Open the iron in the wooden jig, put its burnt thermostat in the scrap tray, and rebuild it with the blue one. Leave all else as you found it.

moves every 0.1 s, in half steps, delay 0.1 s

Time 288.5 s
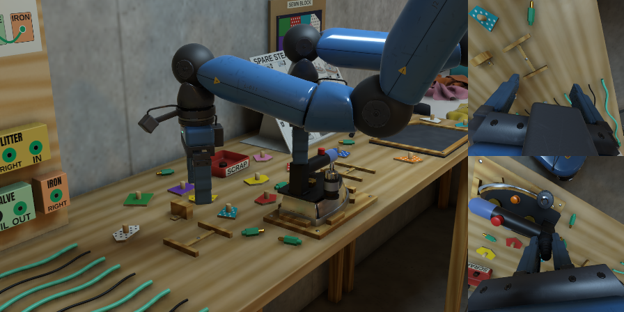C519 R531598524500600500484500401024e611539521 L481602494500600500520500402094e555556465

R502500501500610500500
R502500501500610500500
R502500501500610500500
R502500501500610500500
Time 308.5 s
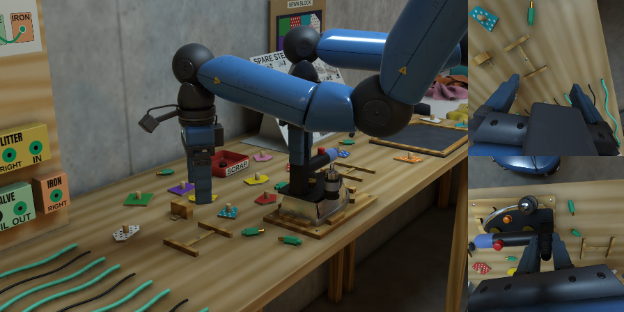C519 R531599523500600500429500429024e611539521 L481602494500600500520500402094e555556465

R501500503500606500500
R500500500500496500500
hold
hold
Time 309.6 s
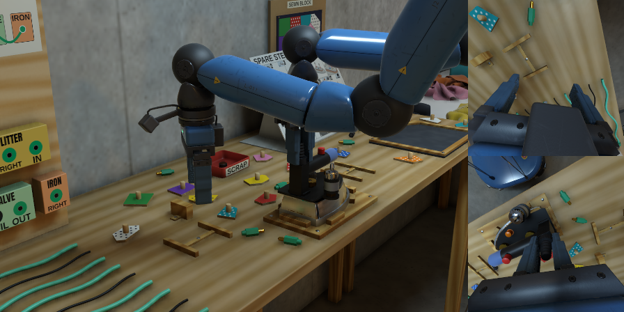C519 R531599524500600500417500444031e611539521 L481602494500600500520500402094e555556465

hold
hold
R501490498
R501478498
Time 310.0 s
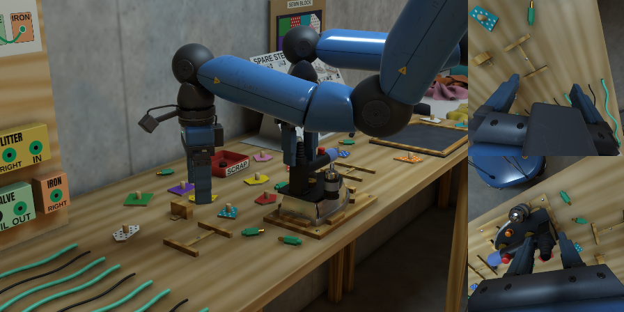C519 R531599523500600500418500443044e611539521 L481602494500600500520500402094e555556465

R502460501
R502444501
R509442508
R521450519500500500540
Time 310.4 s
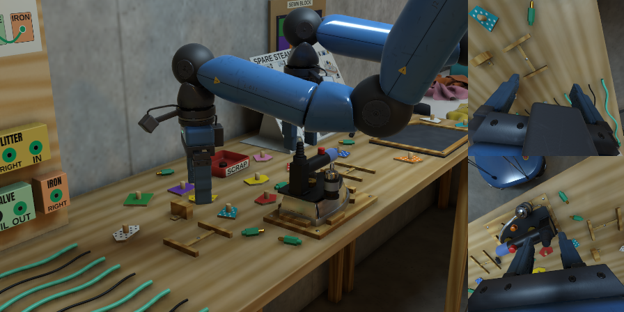C519 R531589524500600500418500443044e611539521 L481602494500600500520500402094e555556465

R541470535500500500540
R559488552500500500540
R573504566501500498540
R580516571501500498540
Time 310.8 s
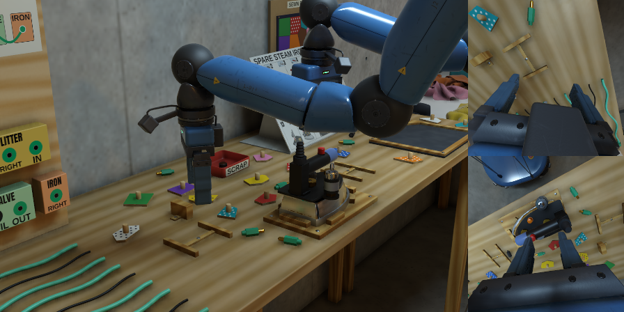C519 R541584533499600500418499443049e617544524 L481603494500600500520500402094e555556465

R582524572500500500537
R582528572
R580532571
R578532570
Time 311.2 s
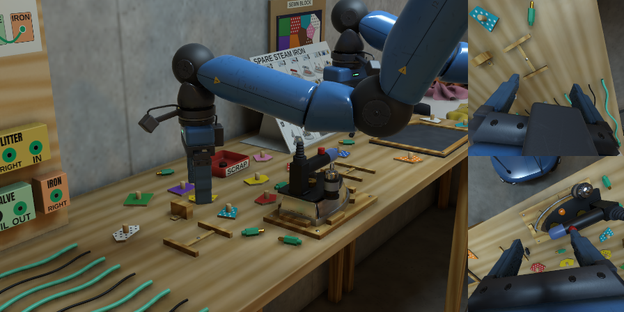C519 R559589549499600500418499443084e632553529 L481602494500600500520500402094e555556465

R575530568
R570530561
R554524546
R535516531
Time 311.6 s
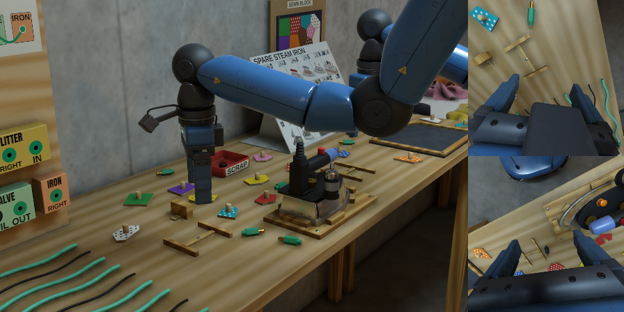C519 R575596562500600500418499443094e645558531 L481602494500600500520500402094e555556465

R518508517
hold
hold
hold
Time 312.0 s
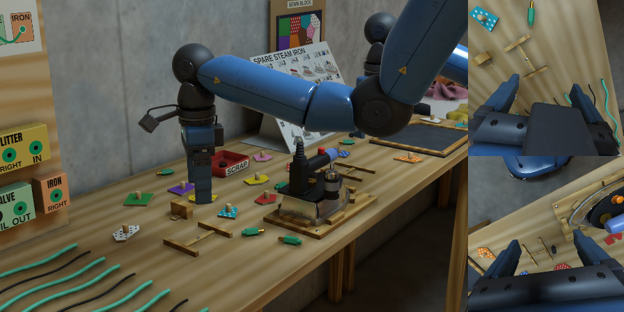C519 R579597566500600500418500443094e648559531 L481602494500600500520500402094e555556465

hold
hold
hold
hold
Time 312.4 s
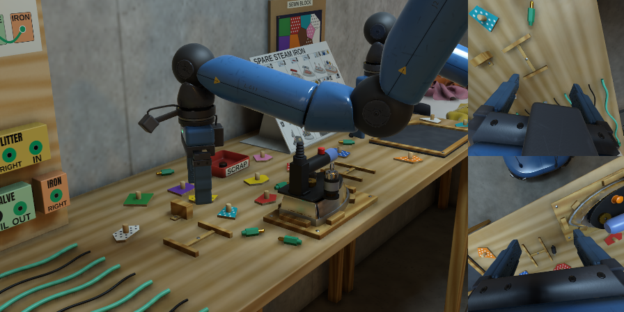C519 R579597565500600500418500443094e648559531 L481602494500600500520500402094e555556465

hold
hold
hold
hold
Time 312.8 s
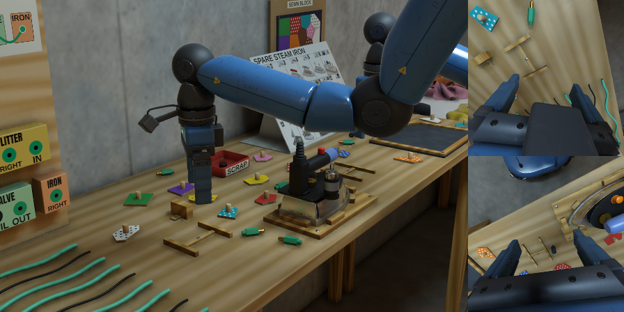C519 R579597565500600500418500443094e648559531 L481602494500600500520500402094e555556465

done
